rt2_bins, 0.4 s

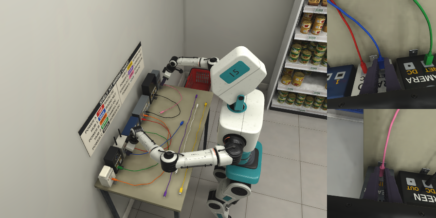R 671 -494 52, 42 0 -91, -1 100 0, 11. L 671 199 50, 36 0 -93, 0 100 0, 14. Base. Camera 82 1013 1431, 26 -64 -72, -95 -31 -6

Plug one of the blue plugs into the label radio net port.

0 138 128 128 129 128 128 254 138 128 128 128 129 128 255 128 128 128
